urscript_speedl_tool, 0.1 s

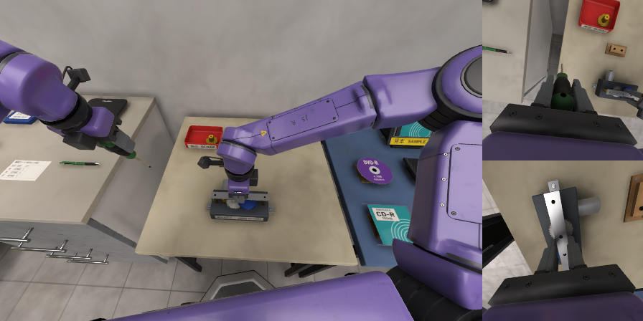R -4 480 247, 0 100 0, 5 0 100, 22. L -292 321 296, 2 95 31, 100 0 -5, 35. Base. Head -8 52. Camera 575, 0 79 62, 100 0 0

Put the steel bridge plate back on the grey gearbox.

speedl(in_tool([0.000, 0.000, 0.000, 0.00, 0.00, 0.00]), a=5) # right
rq_move(255) # right
speedl(in_tool([0.000, 0.000, 0.000, 0.00, 0.00, 0.00]), a=5) # left
rq_move(186) # left
set_base([0.000, 0.000, 0.00])
set_head([0.00, 0.00])
